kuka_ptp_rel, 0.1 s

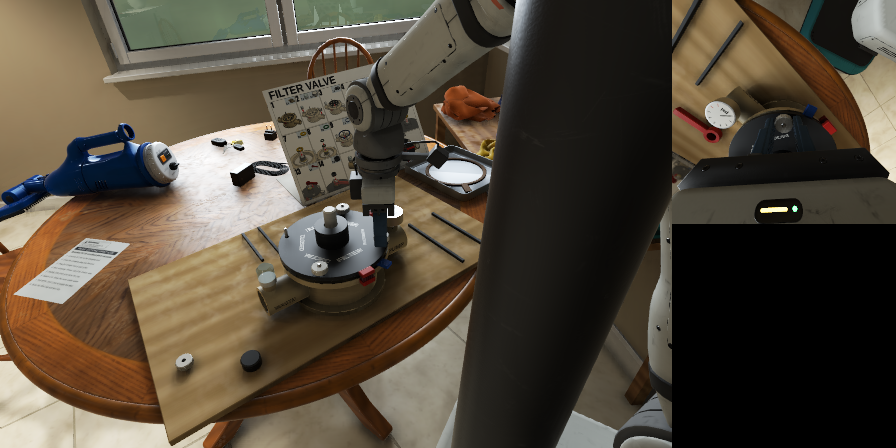R joints -66 14 113 0 53 128, 246 414 131, 0 1 -100, -89 -46 0, 26. Torso joints 355. Base. Camera -214 145 529, 64 51 -57, 56 -82 -10

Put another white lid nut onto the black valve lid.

PTP_REL {A1 -0.06, A2 0.01, A3 0.00, A4 -0.16, A5 -0.05, A6 12.19}
GRIP(14.0)
